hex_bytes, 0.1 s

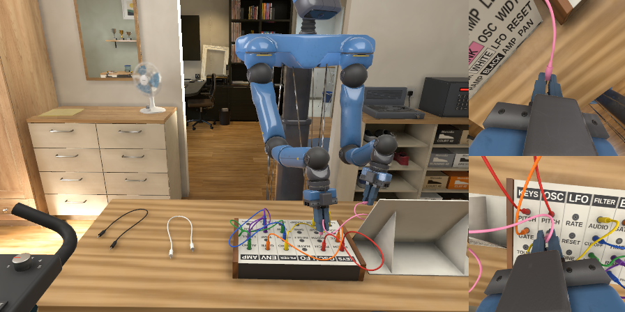R 286 556 838, 9 94 -33, -97 0 -26, 10. L 512 563 1025, -21 96 -18, -59 3 81, 10. Base. Camera 1469, 0 35 94, 100 -1 0

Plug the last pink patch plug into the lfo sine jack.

7F980E81D800800800FFF800800800800800800FFF800800800
